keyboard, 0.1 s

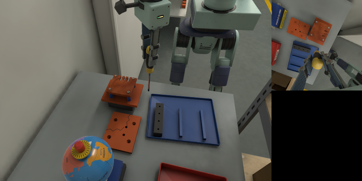R 33 364 470, -1 100 -1, -42 0 91, 32. Base. Camera 589, -2 75 66, 100 3 0

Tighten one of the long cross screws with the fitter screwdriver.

> a6 r9 w3 q10 x9
